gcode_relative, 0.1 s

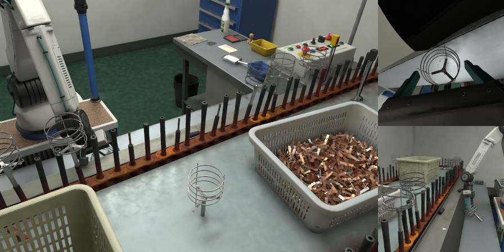R 554 112 81, -21 37 -90, -31 -90 -30, 110. Camera 1458 -124 869, -67 45 -59, 54 84 3

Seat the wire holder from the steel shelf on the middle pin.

G91 G1 X-1.2 Y3.0 Z-6.4 A0.2 B-0.1 C0.3 S110.0
